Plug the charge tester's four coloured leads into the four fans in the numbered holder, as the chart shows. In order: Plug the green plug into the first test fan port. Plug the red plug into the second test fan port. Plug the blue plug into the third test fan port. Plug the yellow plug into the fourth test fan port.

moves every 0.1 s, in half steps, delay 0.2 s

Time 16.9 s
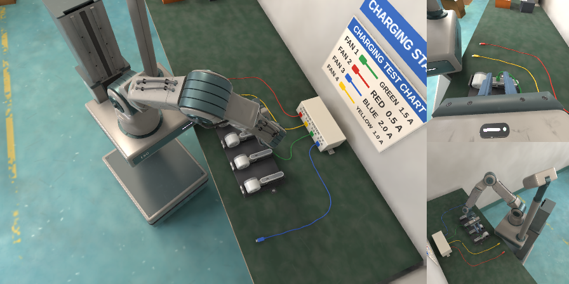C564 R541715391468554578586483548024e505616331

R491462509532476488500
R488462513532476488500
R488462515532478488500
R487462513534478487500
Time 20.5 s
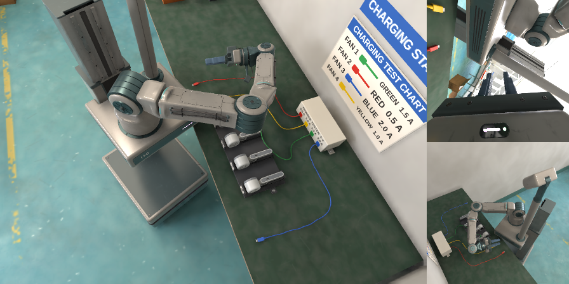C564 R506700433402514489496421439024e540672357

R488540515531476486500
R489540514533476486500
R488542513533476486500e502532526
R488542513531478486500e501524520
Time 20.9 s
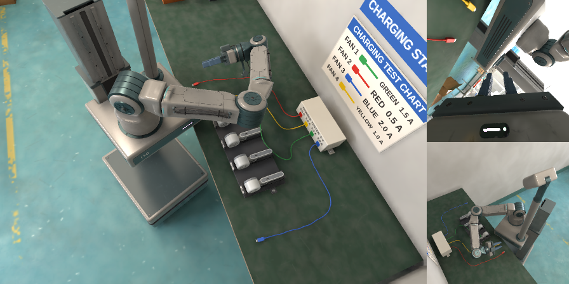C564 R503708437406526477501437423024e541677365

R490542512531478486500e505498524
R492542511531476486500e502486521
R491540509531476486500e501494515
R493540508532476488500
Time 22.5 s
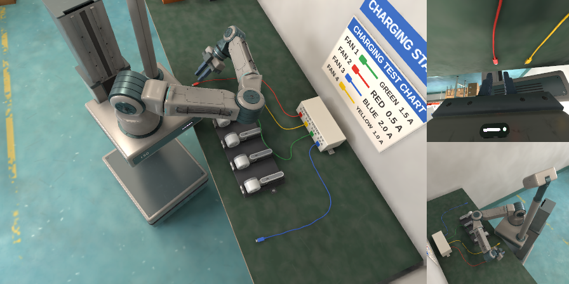C564 R498734442438572471540497408024e541684372

R498508501508496498500
R498506501506496499500
R500502500
hold
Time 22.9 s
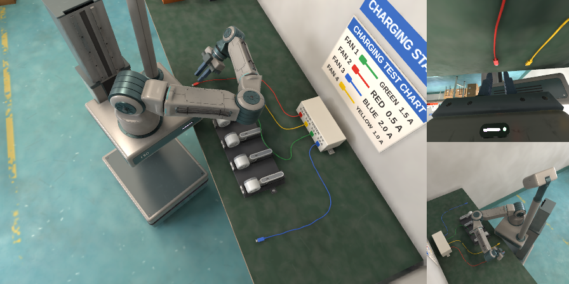C564 R498735442439574472541500409024e541684371

hold
R496508497
R492516497e499512498
R490526498499500498500e498520501
R491532500
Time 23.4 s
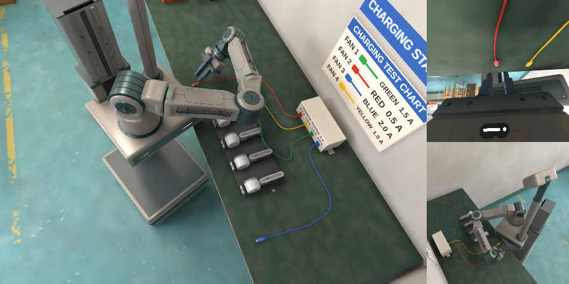C564 R498736442439574472542500409024e541685371

R493530499
R497526499
R500518500502500499500
R500512500
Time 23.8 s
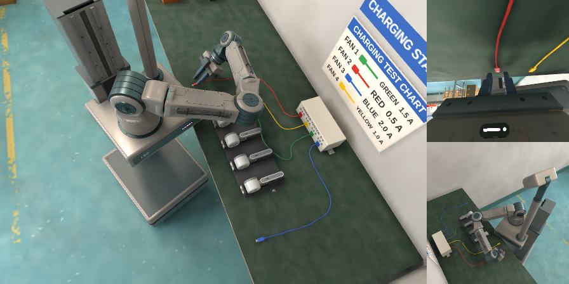C564 R496742442439574472542499409024e541688371

hold
hold
R500500500500500500476
hold
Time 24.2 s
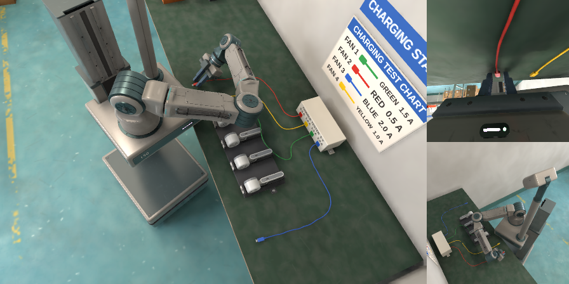C564 R496745442440575472542500409024e541690371

hold
hold
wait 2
R502486499498502501500
R504472496495504503500
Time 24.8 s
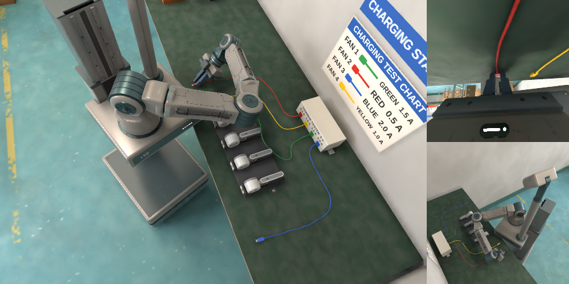C564 R496745442440575472542500409011e541690371

R510462493485510505500
R513460491478516509500e502486499
R519460488472520512500
R520460486469522514500e503468501
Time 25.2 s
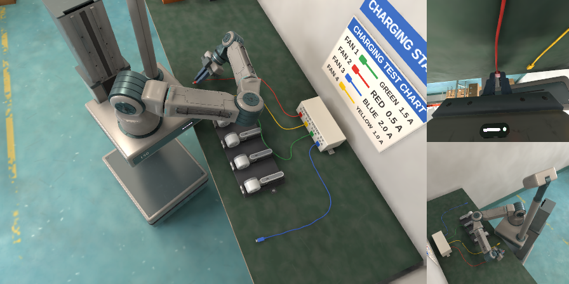C564 R497739441436571470537495407011e541687371

R521460483467524514500e503454501
R523460484469524514500e502456495
R526462480469524514500e501472493
R528462479468524512500e500484487
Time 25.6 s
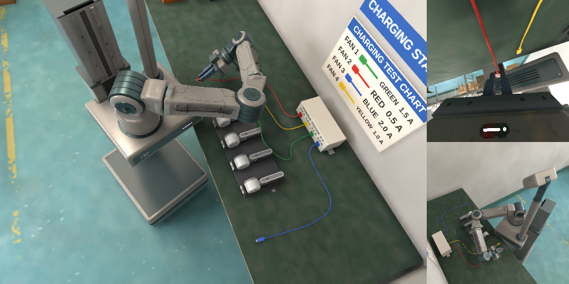C564 R501731438425558467524477406011e541681371

R528460479468522512500
R527460478469522514500
R529462478469522514500
R531462478469524514500
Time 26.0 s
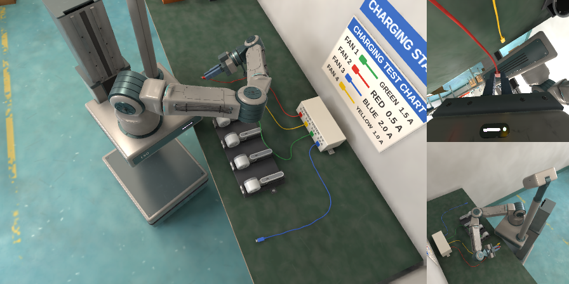C564 R507723434416544469511458410011e541676368

R530462476467524514500
R530464476467524514500
R530464476469522514500
R530464476469522514500
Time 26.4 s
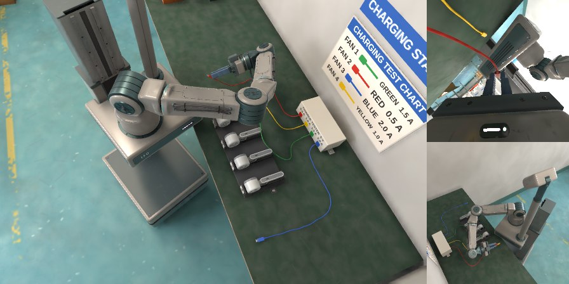C564 R513715430407529476502439420011e541672364

R530464476469522514500
R532466475469524514500
R531468473468524512500
R531468473468524512500
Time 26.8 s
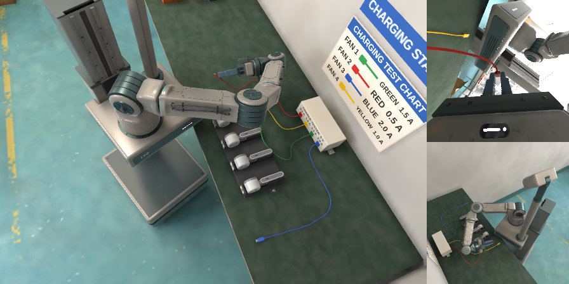C564 R521707424402514488496422438011e540667358

R531470473469522514500e491486469
R529470474469522514500
R529472474469522514500e487484466
R529472472469524514500e488488463
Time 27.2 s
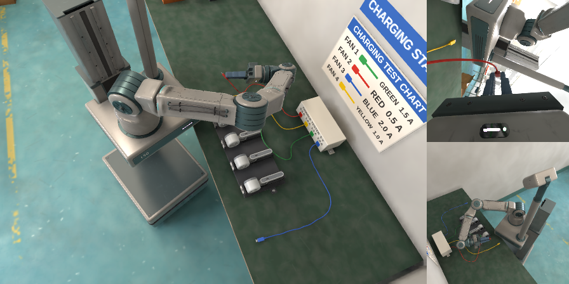C564 R526702419400505501495411455011e538664354

R530474471469524514500
R530476471469524514500
R527480473469522514500
R526482471469522514500
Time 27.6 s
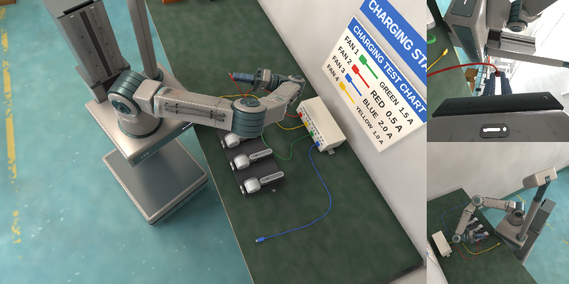C564 R533696413402497519499402480011e535659345

R525484469469524514500
R525484469469524514500
R525488469469524514500
R524492472468522512500
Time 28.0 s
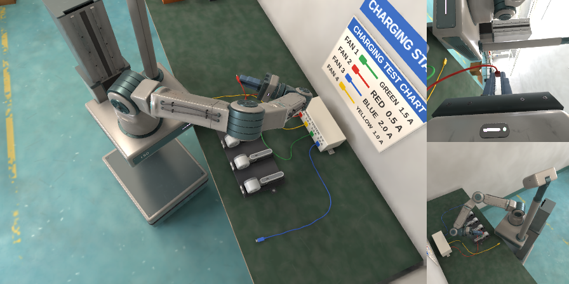C564 R539692407407494536507400501011e531653339

R523494470468522512500
R520496470469524514500
R518500469469524514500
R518504469469524514500
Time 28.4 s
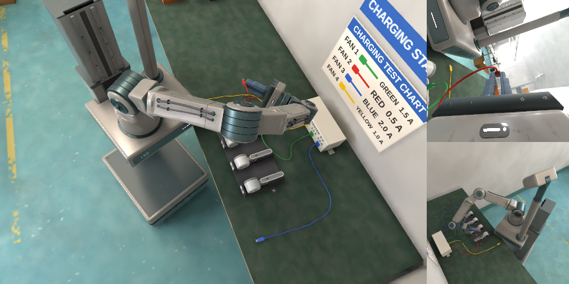C564 R544691401415495552518404522011e527647335

R516506470468522512500
R516508470468522512500
R512510471468522512500
R512514470469524514500
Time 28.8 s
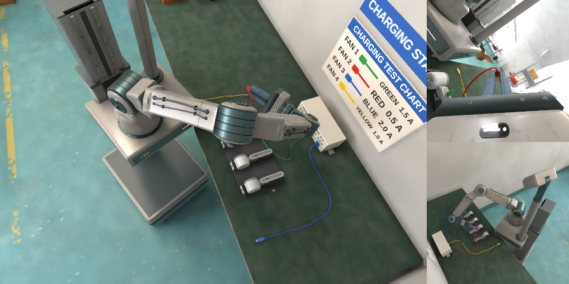C564 R547692395423500564530412536011e524643332

R510516470469524514500
R508518471469524514500
R506522472468522512500
R506524472468524512500
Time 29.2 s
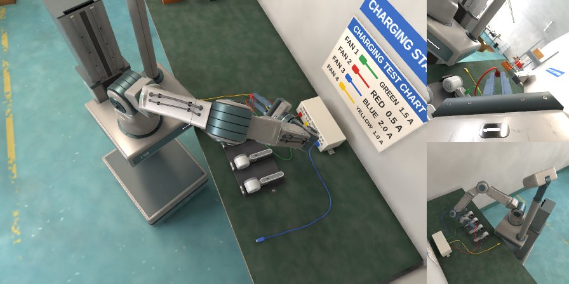C564 R549695389434509575545425548011e520637329

R506524472468524512500
R504526473468524512500
R503528474469522514500
R502530477469522514500
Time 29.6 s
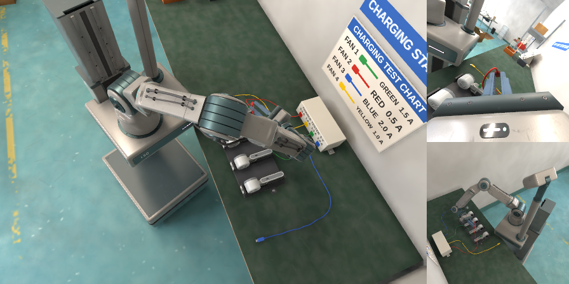C564 R551701383448523582561443555011e514630328

R502530477466522513500
R501532479466524513500
R499534480468524512500
R499536480469524514500
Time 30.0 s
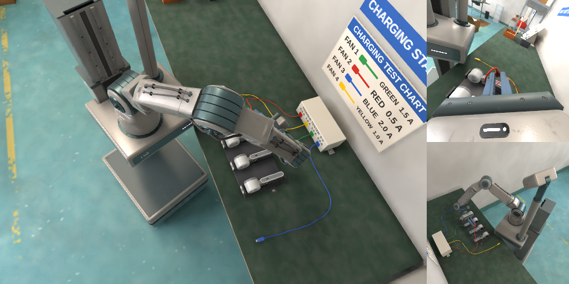C564 R551706379457536583573460555011e512626329

R498536483469522514500
R497536486468522512500
R496538488468522512500
R495538487468522512500
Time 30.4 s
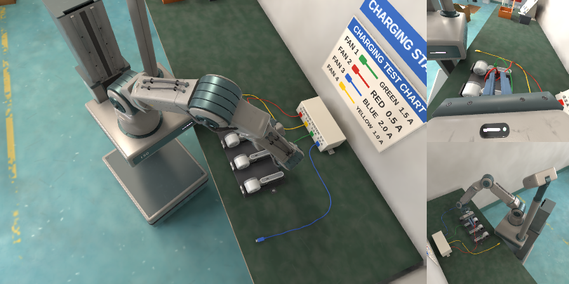C564 R551713375466550580585479549011e510621332

R496538488471522513500
R496534493476518510500
R497524495485510505500
R499510498
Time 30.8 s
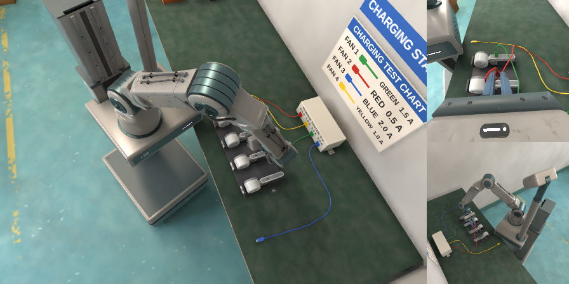C564 R550721373473563573593496537011e509617337

hold
hold
R497512499498502501500
R496524497
R497520499
